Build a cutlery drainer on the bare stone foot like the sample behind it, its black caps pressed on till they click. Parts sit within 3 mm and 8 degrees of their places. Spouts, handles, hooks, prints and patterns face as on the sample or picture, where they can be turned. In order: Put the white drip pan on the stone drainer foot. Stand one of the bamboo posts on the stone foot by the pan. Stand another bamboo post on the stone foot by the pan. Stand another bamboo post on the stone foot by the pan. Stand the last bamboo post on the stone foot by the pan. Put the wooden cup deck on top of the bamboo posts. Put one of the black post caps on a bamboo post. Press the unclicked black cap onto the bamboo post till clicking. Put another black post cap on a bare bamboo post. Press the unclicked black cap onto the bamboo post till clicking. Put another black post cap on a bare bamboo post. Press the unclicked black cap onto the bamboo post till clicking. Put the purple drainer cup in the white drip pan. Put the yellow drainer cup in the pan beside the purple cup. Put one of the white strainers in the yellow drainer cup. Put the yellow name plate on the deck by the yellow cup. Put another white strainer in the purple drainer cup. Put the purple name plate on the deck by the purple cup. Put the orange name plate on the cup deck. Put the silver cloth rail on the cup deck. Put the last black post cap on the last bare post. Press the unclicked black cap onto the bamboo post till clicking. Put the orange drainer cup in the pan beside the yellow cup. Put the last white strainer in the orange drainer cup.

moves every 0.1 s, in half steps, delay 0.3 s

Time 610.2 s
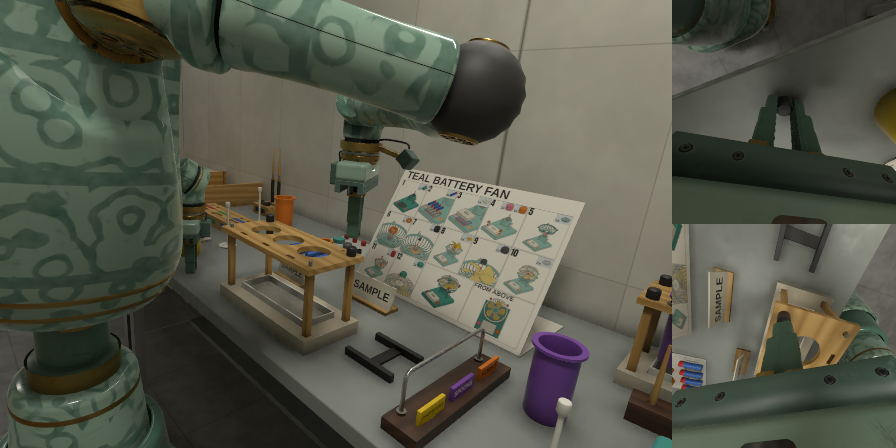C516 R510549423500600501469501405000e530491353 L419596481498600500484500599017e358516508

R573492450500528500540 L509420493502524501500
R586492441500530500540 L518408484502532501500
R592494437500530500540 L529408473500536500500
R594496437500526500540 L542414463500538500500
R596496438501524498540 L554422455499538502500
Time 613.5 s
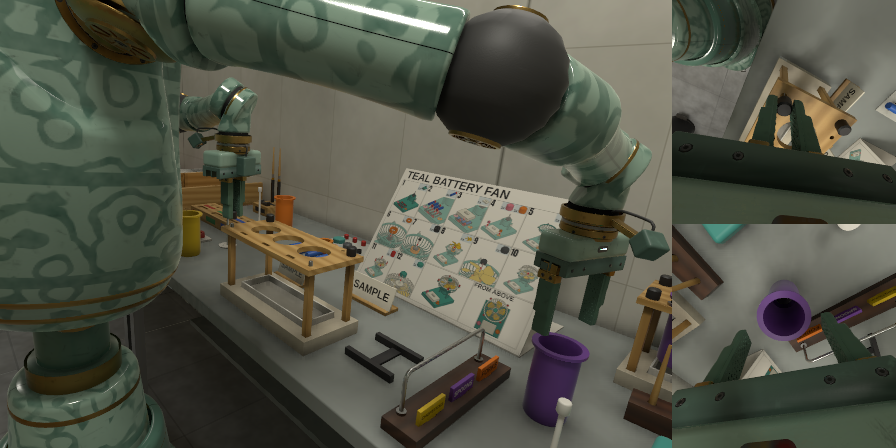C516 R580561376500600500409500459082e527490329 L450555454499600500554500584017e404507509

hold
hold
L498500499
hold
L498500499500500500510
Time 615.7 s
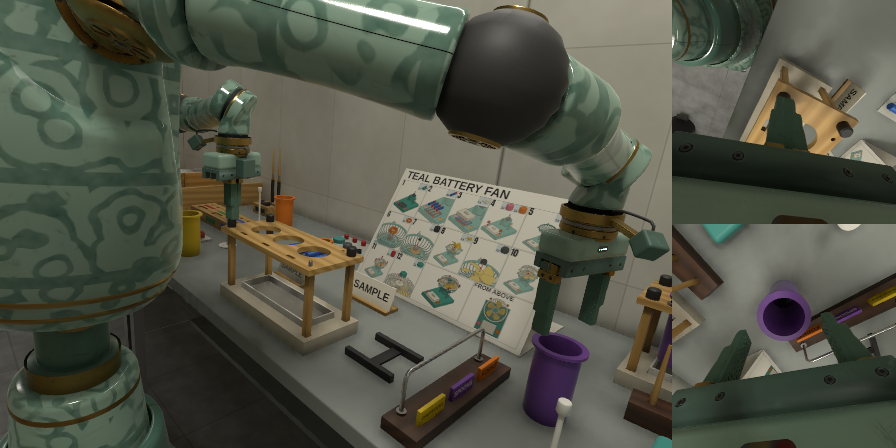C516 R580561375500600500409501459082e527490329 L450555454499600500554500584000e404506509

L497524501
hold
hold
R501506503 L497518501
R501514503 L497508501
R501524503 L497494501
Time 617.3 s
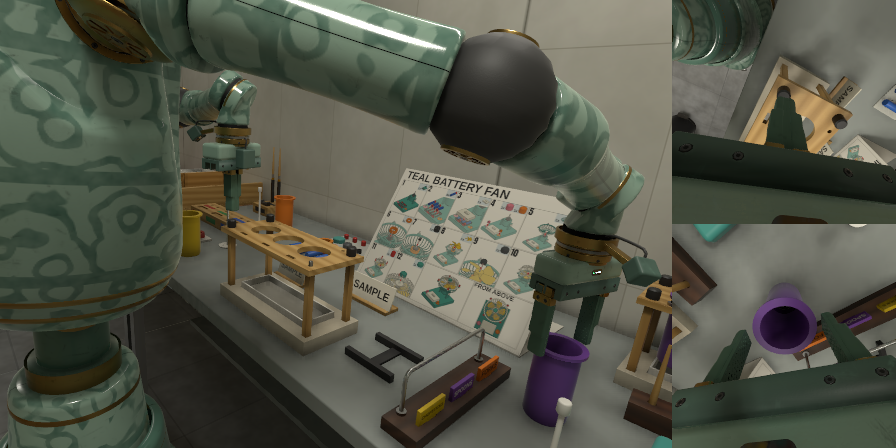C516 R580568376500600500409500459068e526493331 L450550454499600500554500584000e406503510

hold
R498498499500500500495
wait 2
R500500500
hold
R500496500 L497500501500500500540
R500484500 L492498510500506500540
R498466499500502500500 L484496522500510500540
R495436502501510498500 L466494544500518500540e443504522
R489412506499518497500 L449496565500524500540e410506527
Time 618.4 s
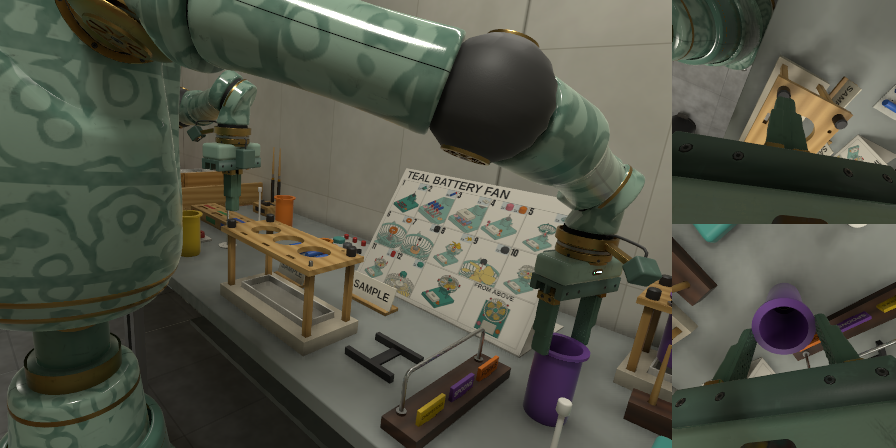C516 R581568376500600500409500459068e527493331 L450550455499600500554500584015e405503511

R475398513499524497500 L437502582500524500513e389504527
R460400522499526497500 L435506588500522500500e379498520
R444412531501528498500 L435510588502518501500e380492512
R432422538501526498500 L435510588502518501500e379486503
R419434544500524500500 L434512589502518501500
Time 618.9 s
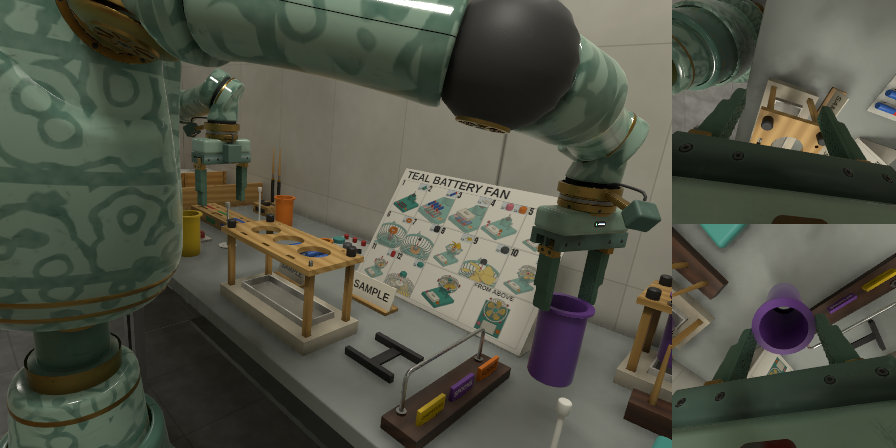C516 R576546379503600500403503474068e526484325 L437550473499600500570501572082e381503517

R413446548500522500500 L434514589500518500500
R407458552500522500500 L434520589500520500500
R407464552500520500500 L436524584502522501500
R404468553498520499500 L441530579502526501500
R404470553498522499500e515476541 L449534570500526500500
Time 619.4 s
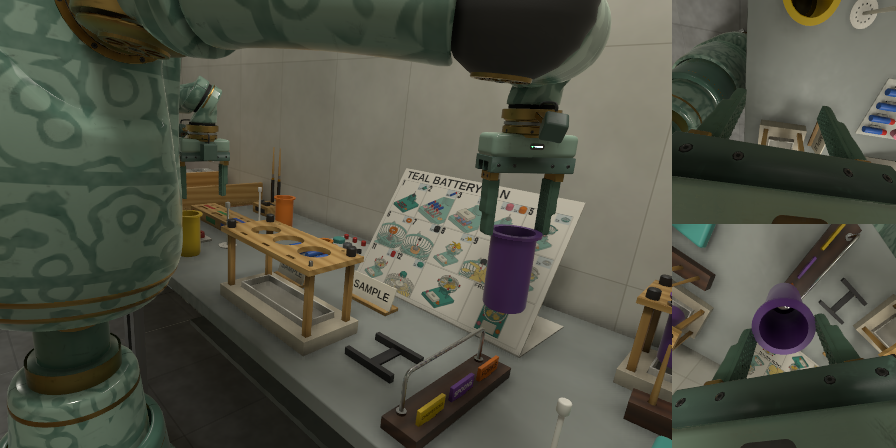C516 R558530389505600500400505494068e526478323 L421553494499600500579501561082e351497516

R402472556500522500500 L463532552501522498500
R403470555500520500500 L478524527501514498500
R401470554500520500500 L491512511502508501500
R401472554501520498500
R403476555501520498500
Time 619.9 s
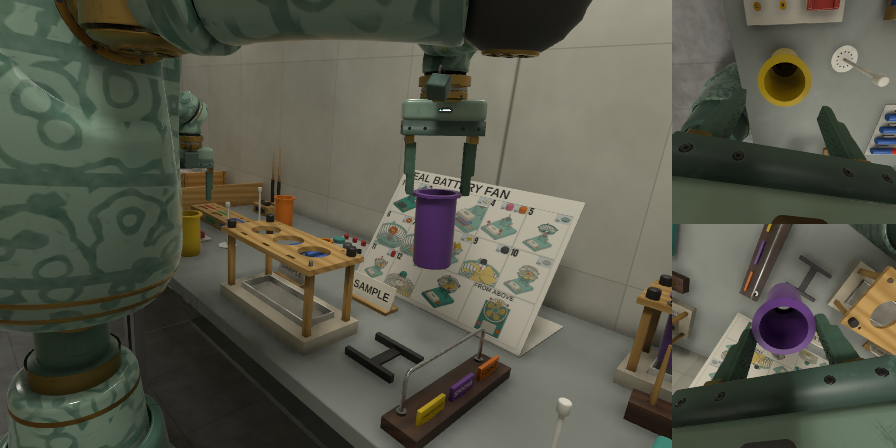C516 R533522403507600498401507513068e530472334 L408561511499600500590501543082e338491512

R401480556500520500500
R399490555500522500500
R405506551501526498500
R419534544501530498500
R438558534501530498500
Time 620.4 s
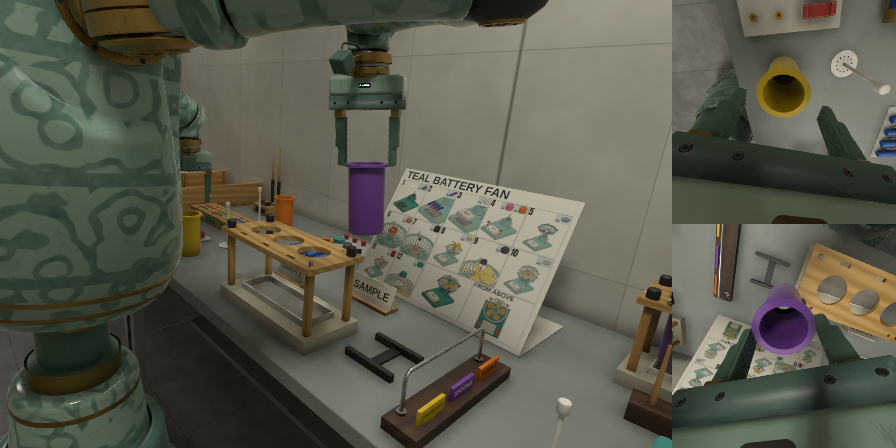C516 R505516419508600497406509533068e531462356 L407562512498600500591502541082e338491512

R465558520501524498500e495530548
R486542507500516500500
R498522499
hold
hold
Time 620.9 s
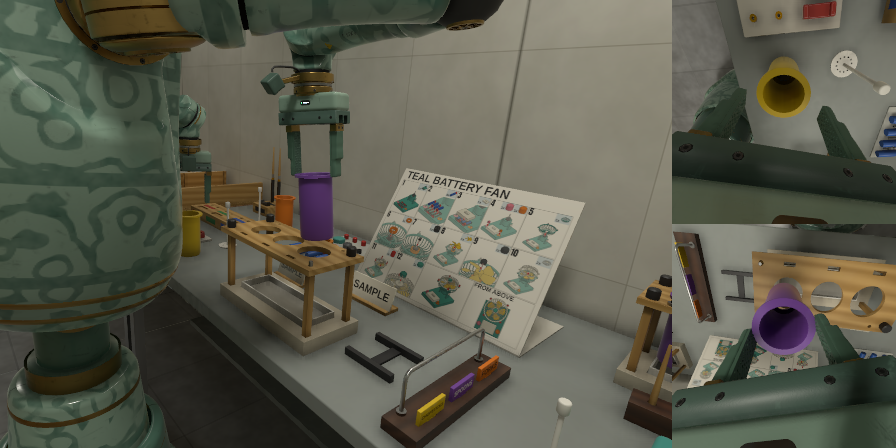C516 R492527427509599495416511554068e530465372 L407562512498600500591502541082e338491512

hold
hold
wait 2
L500498500
R501500498
hold
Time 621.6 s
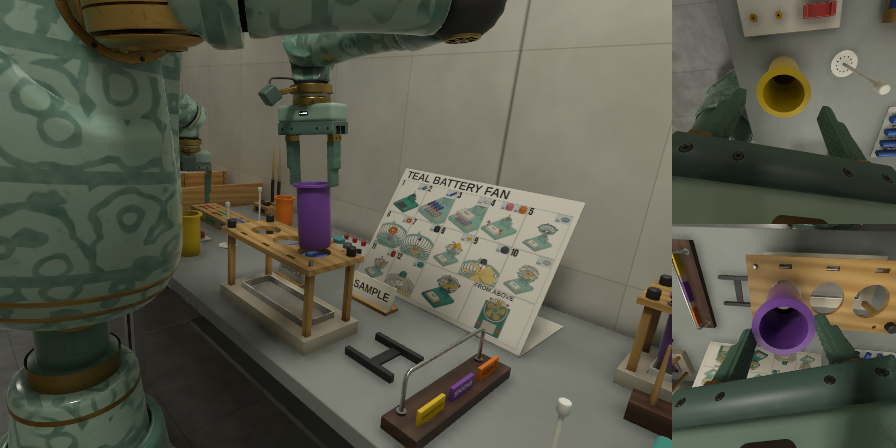C516 R492528427509599495416510554068e530465372 L407562512498600500591502541082e338491512

hold
R499510497501500498500
R499520497
R496518498
R496510500
R497506503
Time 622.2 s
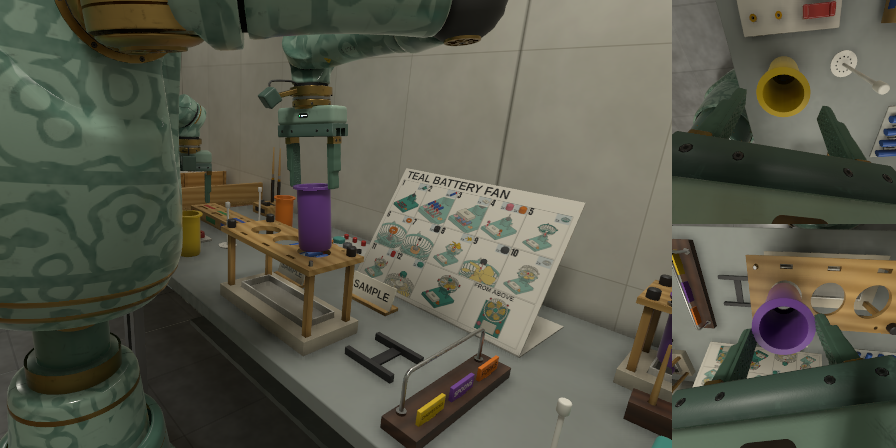C516 R492531427510599495417511554068e530467372 L407562512498600500591502541082e338491512

R497506501
R501510498502500501500
R502512496503500503500
R503508497
hold
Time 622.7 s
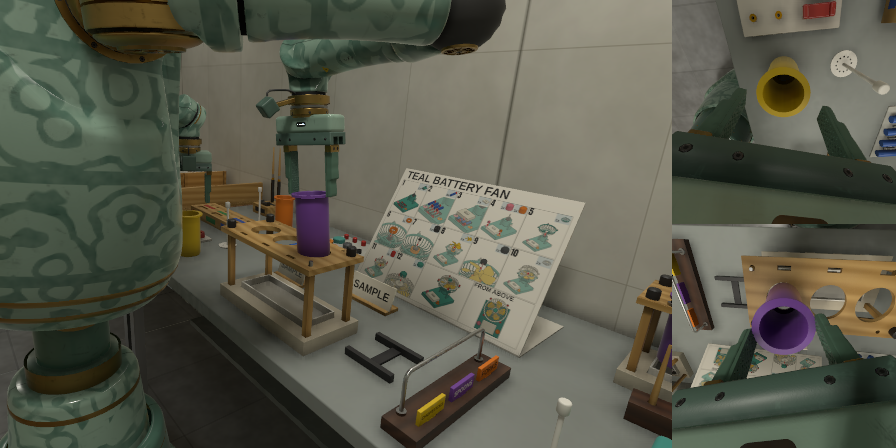C516 R492534427509599496417510554068e530469372 L407562512498600500591502541082e338491512

hold
hold
R502512496501500503500
R504530495504500506500
R509558493507500509500
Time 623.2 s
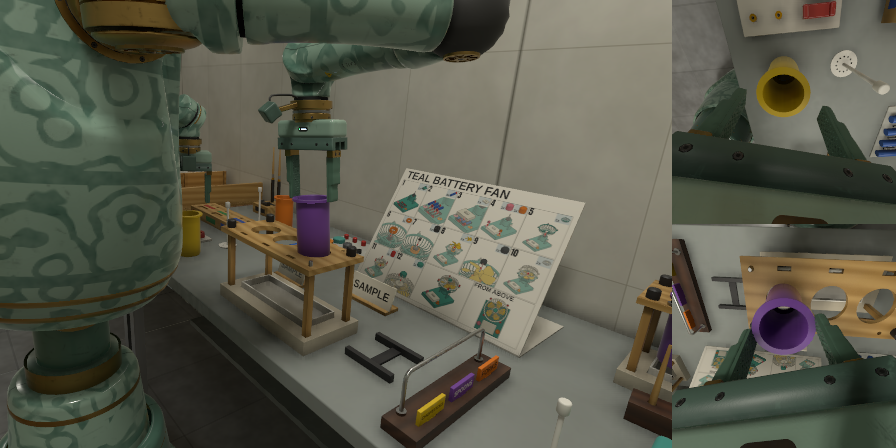C516 R492535427508600496416509554068e530470371 L407562512498600500591502541082e338491512

R511578494508500512500
R506580496
R501568498
R498546499
R498530499
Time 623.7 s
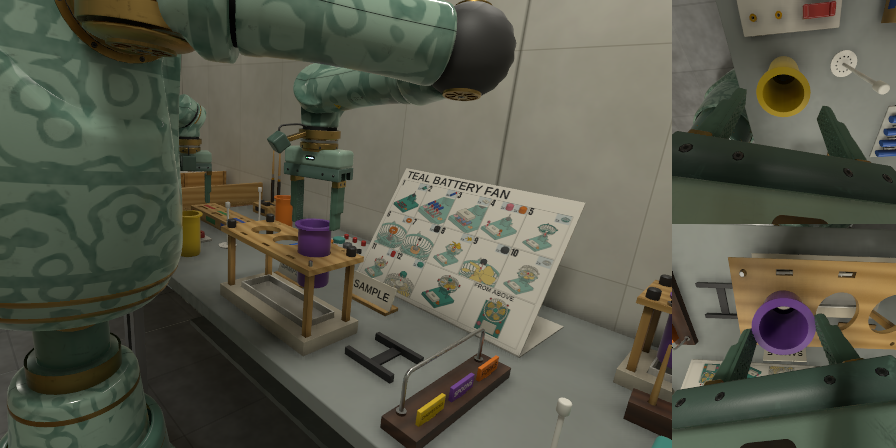C516 R494550425501600501416500554068e531484364 L408562512498600500591502541082e338491512

hold
hold
R500500500
hold
R500500500500500500510
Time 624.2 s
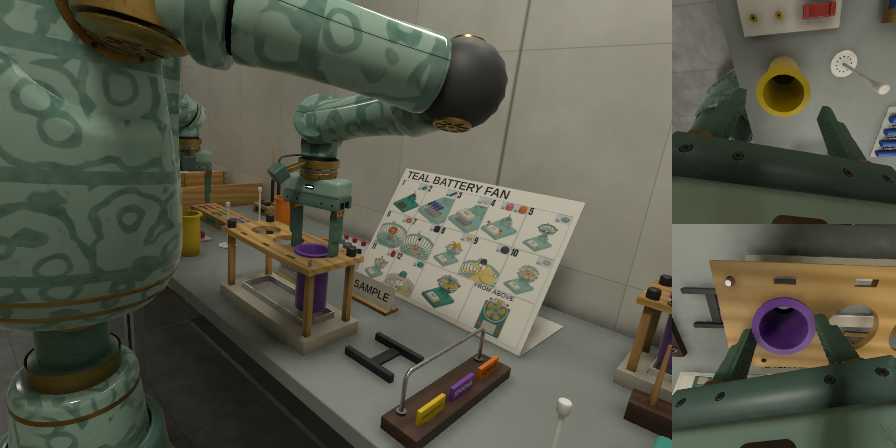C516 R494557425501600501416500554068e530488364 L407562512498600500591502541082e338491512

R500500500500500500509e499508497 L501506498
R500498500 L499516497
R498492499 L499526497
R498486499 L498532499
R500484500 L498528499
R501484498 L500520500
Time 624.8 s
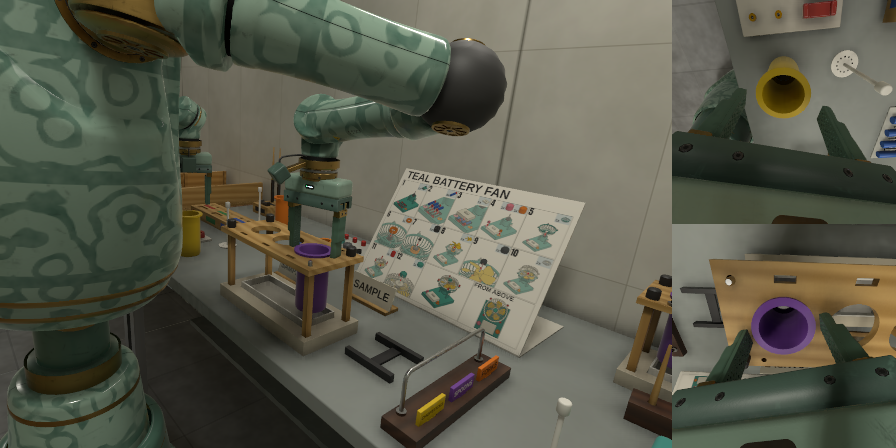C516 R494557426501600501416500554078e530489364 L407564512498600500591502541082e339492512

R501488498 L500510500
hold
hold
L501498498500500500482
hold
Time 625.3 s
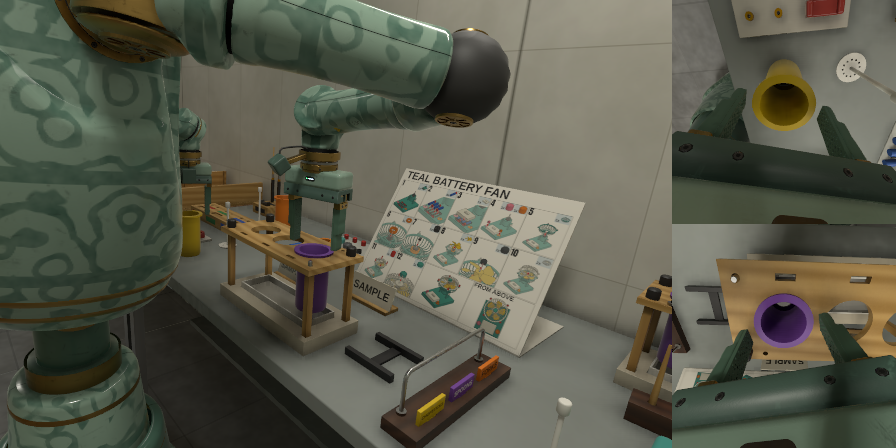C516 R494554425501600501416500554077e530487364 L407570512498600500591502541082e339494512

hold
hold
R498500499 L500498500500500500494
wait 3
R501488498 L498484499
R505474493 L500464500501498498500
R521458476 L503434497501490498500
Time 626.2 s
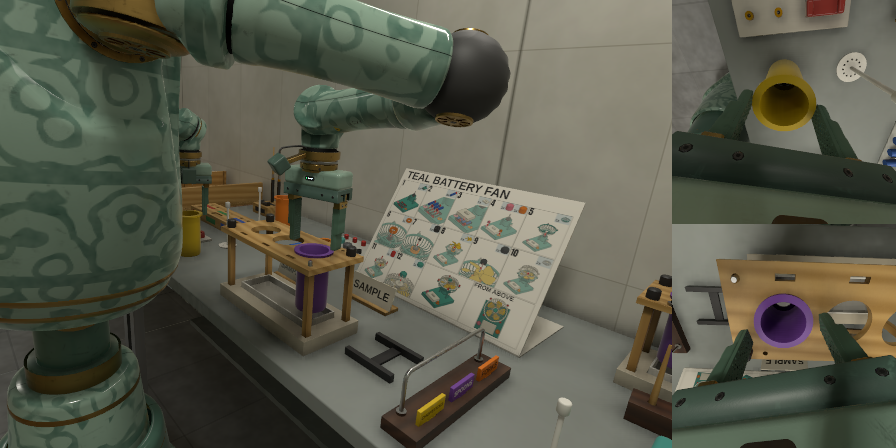C516 R494554425501600501416500554077e530487364 L407570512498600500591502541069e339495512

R538452457 L508410490501480498500
R553454440 L520398478503472499500
R562466431 L533398464503470499500
R564476430 L547410450502470501500
R557484437 L557422442500472500500
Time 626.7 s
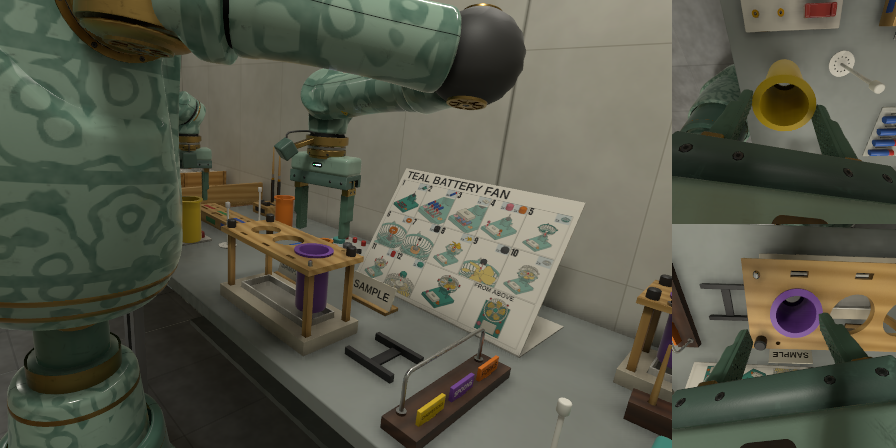C516 R499545419501600501416500554077e532480352 L409555511500600501587500550069e338488513

R541496454 L567436433501474498500
R525504471 L572446426503476499500
R510506487 L574458423503476499500
L576466422501476498500
R500500500 L577468420501476498500
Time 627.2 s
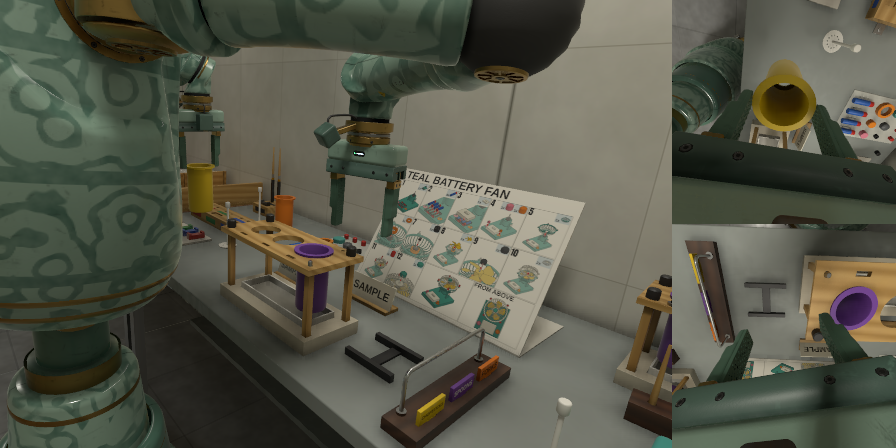C516 R513541404501600501416500554077e529478333 L423534496500600504571497571069e360489520

L575470419501478498500
L577470420501476498500e627466482
L577470420501476498500e624466470
L575470419502478496500
L578470418500478496500
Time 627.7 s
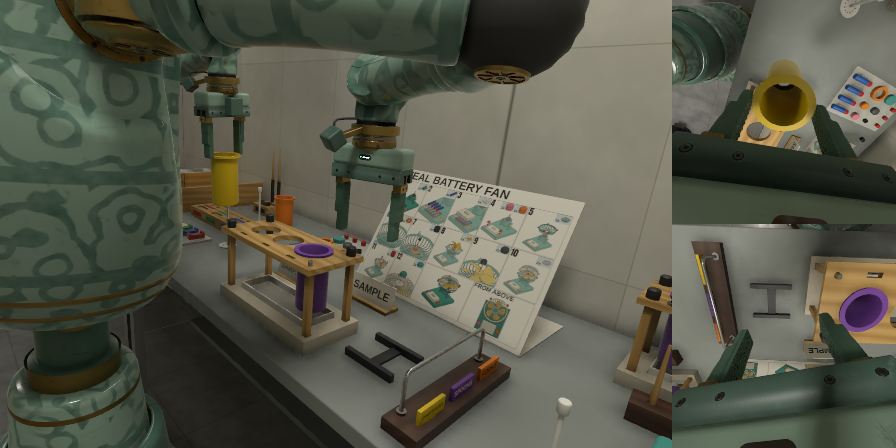C516 R514541403501600501416501554077e529478332 L446524474500600507552494585069e395481520

L578474418499478497500e600464442
L578480418499478497500e593470435
L578492418502474496500e587480428
L576508422502470496500e580494423
L562534435500468496500
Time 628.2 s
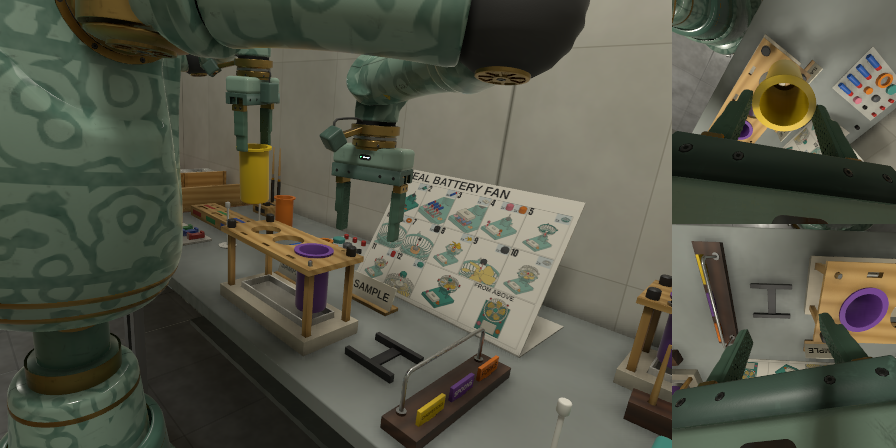C516 R514541403501600501416501554077e529478332 L464518454500600508536492593069e424470505

L546556452500468496500
L526556474500474496500
L511544489499482497500
L501524498
hold
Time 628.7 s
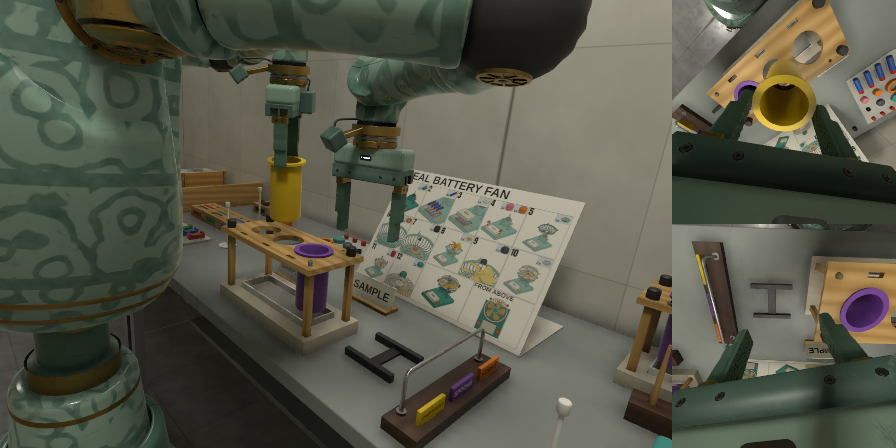C516 R514541403501600501416501554077e529478332 L480527437500599511508489599069e438472489

hold
hold
L499510502
L501520503
L500518500
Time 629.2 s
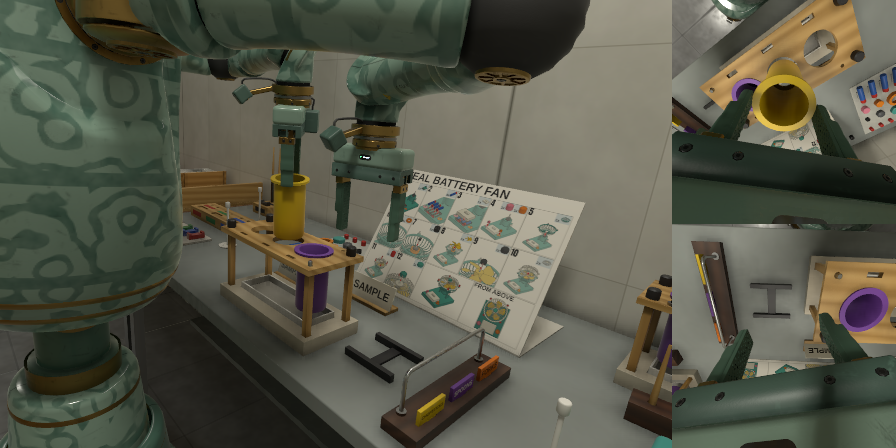C516 R514541403501600501416501554077e529478332 L480530437500599511505489599069e438475489

L499508497
L498504495501500498500
L500506496
L500510500498500499500
L498512504
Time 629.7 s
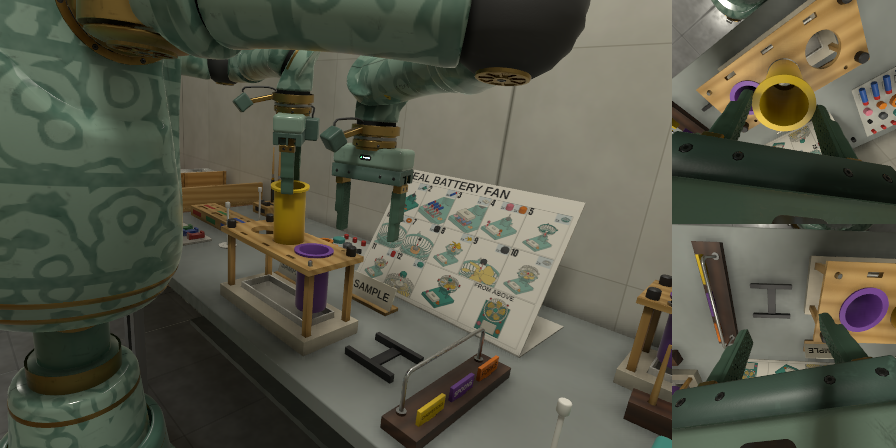C516 R514541403501600501416501554077e529478332 L481534437500599511504489599069e438477489

L498508504497500501500
L499502502
hold
hold
L498512504496500498500e493524506
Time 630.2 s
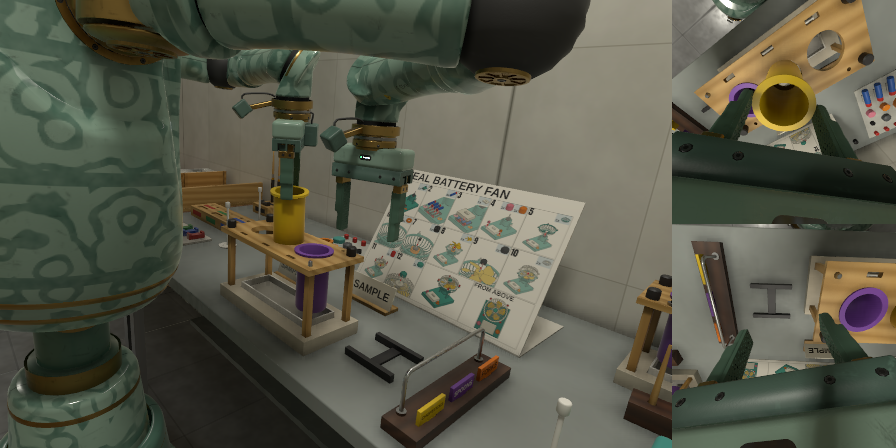C516 R514541403501600501416501554077e529478332 L481536437500600509504491599069e438479490

L499530508492500499500
L500558511488500502500
L500578511488500502500
L499580508491500501500
L498566504e480560496
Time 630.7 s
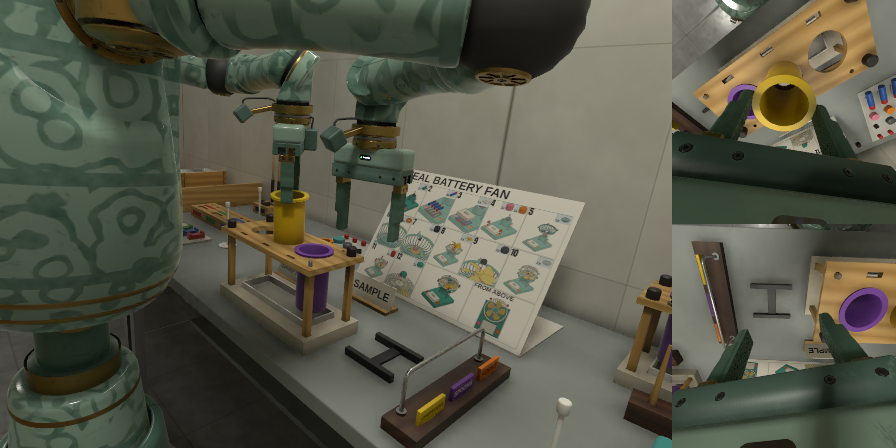C516 R514541403501600501416501554077e529478332 L481542439500600504504496600069e435487492

L498548499
L498532499
L500514500
hold
hold
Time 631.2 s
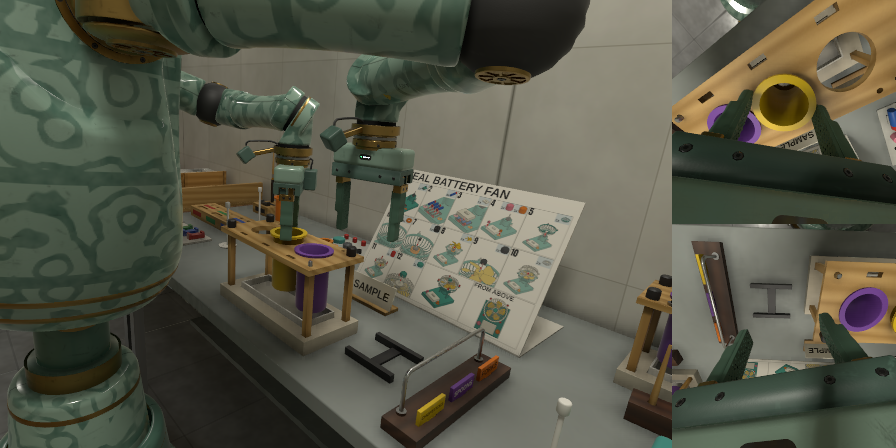C516 R514541403501600501416501554077e529478332 L480558440499600500505500600069e431501491

hold
L498498499500500500510
L500498500500500500508
hold
hold
L498492499
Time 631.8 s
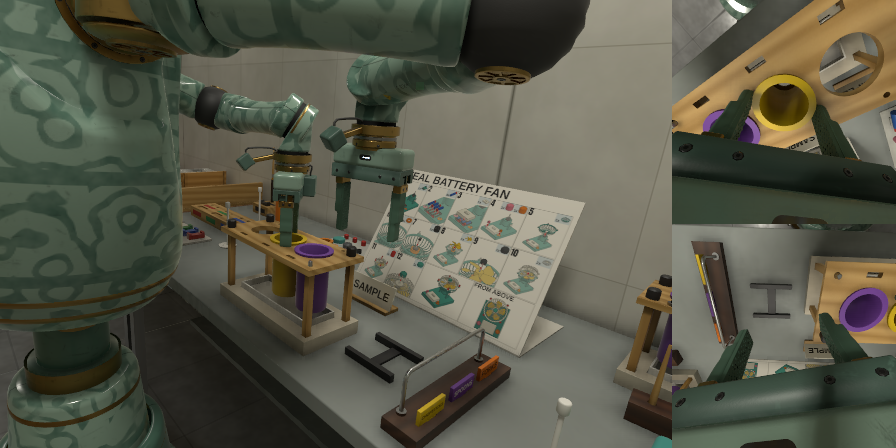C516 R514541403501600501416501554077e529478332 L480559440499600500505500600079e431501491

L497478503
L486464522500490500500
L470458550500478500500
L455460576500470500460
L449466591500468500460
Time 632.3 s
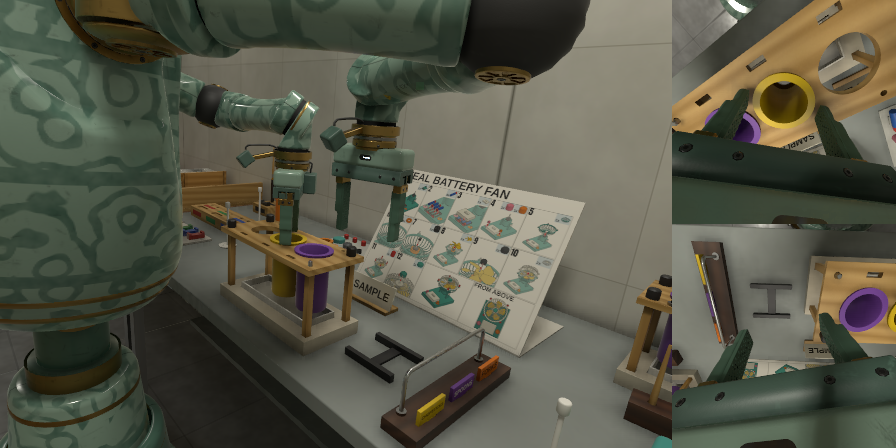C516 R514541403501600501416501554077e529478332 L480556440499600500504500600077e430498493

L444474596500468500463e420478566
L444480598499470502500e414484559
L443486600501472503500e408486554
L443492600502474501500
L441496599500476500500
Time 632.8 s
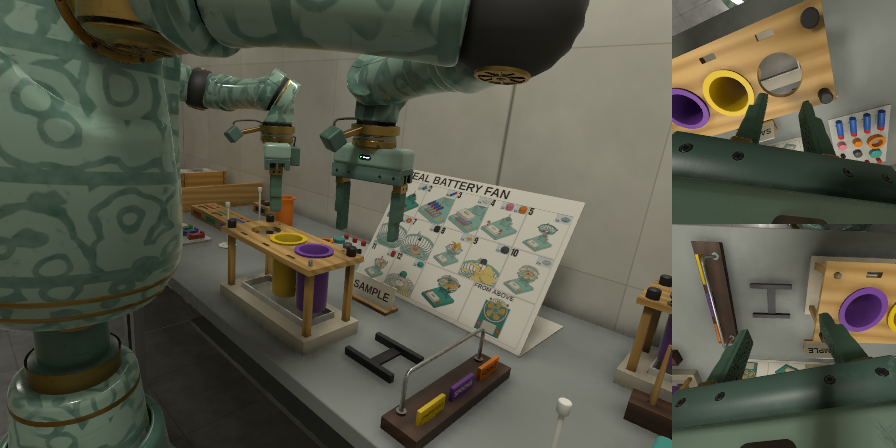C516 R514541403501600501416500554077e529478332 L468547462500600500477500597028e412490511

L441498599499476502500
L443500600501476503500
L445502600502476501500
L443508600500474500500
L441514599500474500500
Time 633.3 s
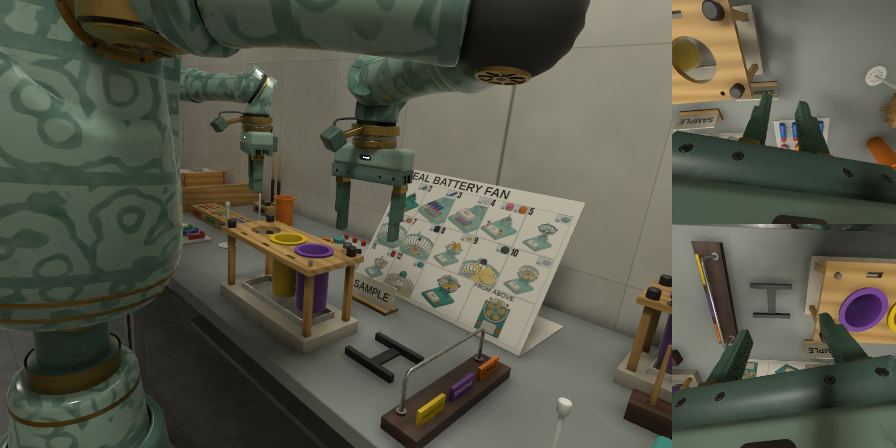C516 R514541403501600501416500554077e529478332 L453546488499600500455500589028e387487521

L444520596502472501500
L446526597502470501500
L449534589502470501500
L452544584500468500500
L460544568500472500500
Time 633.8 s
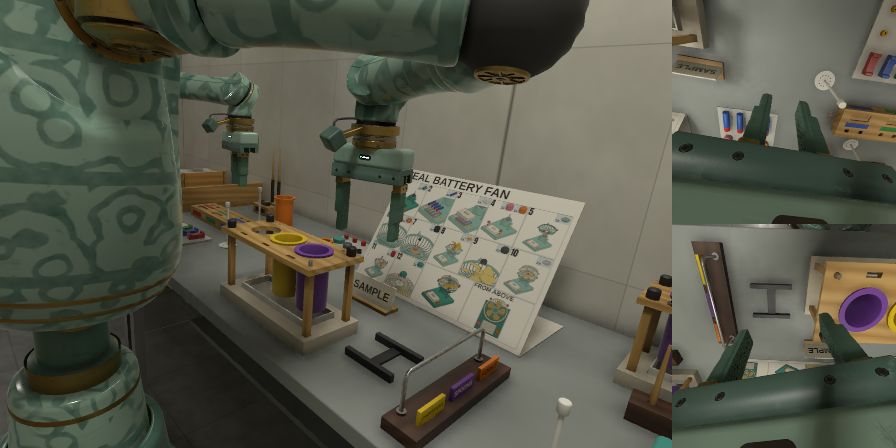C516 R514541403501600501416501554077e529478332 L438549514499600500435499576028e366487521

L472534547502480501500
L485520524502488501500
hold
hold
hold
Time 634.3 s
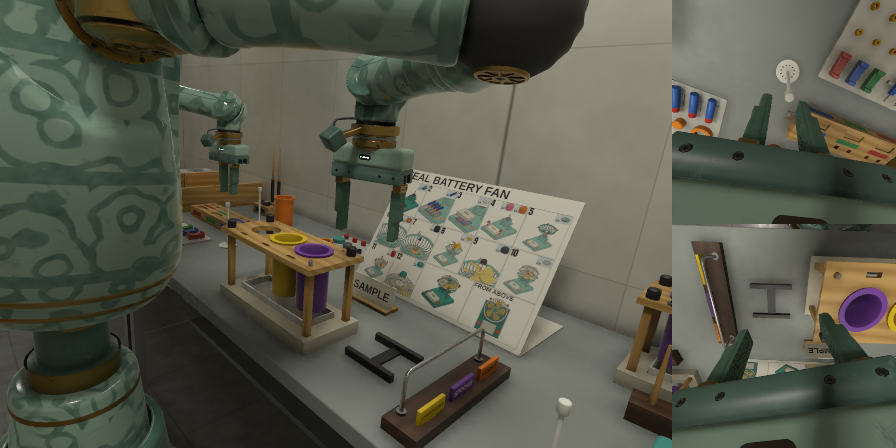C516 R514541403501600501416501554077e529478332 L428559532498600500419498558028e360489520

hold
L501508498
L500520500
L498534499
L498542499
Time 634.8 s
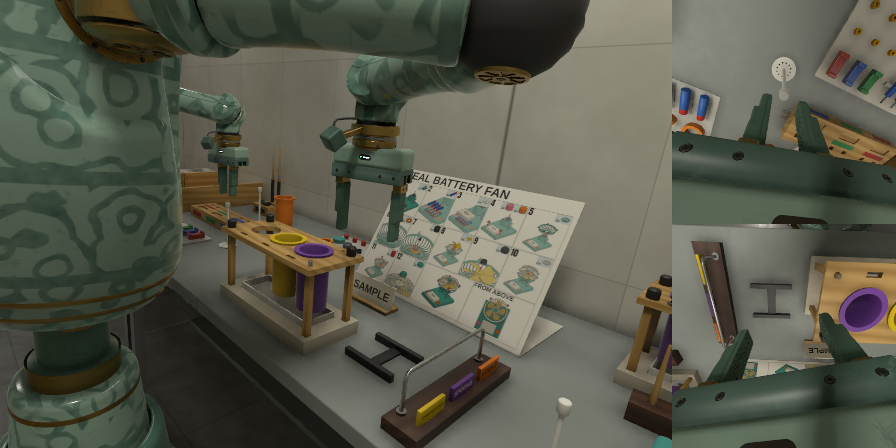C516 R514541403501600501416501554077e529478332 L428560532498600500418498558028e360489520

L498536499
L500524500
L501512498
hold
hold
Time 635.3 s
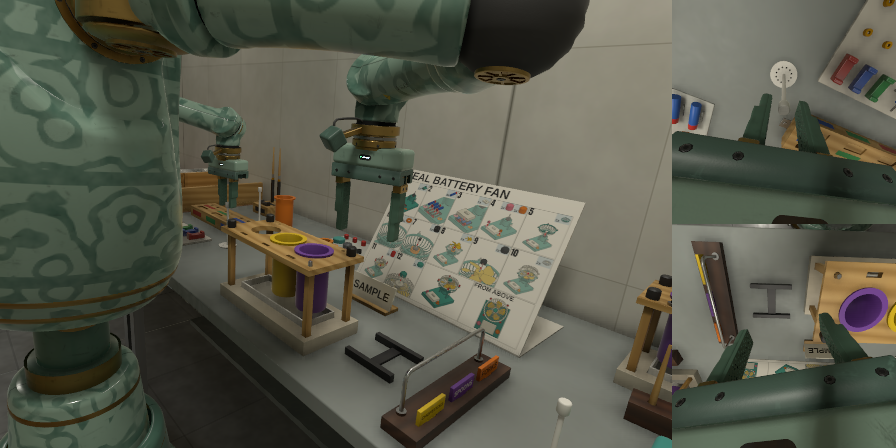C516 R514541403501600501416501554077e529478332 L428569532498600500419498558028e361493519

L498498499500500500480
hold
hold
hold
L500500500500500500496
